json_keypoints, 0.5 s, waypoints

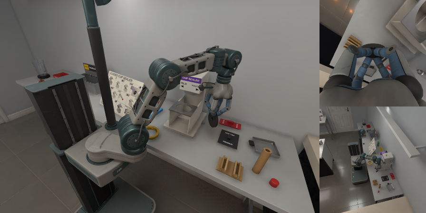R 466 393 257, 0 0 -100, 11 99 0, 14, tips 0 -17 156, 17 0 156, 0 16 156, -16 0 157. Base. Camera 544 -271 647, -45 73 -52, 85 53 2
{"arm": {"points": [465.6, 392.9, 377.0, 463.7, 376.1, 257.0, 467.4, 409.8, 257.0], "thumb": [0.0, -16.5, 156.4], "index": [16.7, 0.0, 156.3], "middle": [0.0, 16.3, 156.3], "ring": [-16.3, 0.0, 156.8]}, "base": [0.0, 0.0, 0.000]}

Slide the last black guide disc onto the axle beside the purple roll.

{"arm": {"points": [393.4, 423.7, 424.2, 394.4, 413.0, 304.2, 391.3, 433.3, 304.2], "thumb": [0.0, -3.4, 149.6], "index": [-2.9, 0.0, 145.5], "middle": [0.0, -3.3, 145.6], "ring": [4.8, 0.0, 144.8]}}
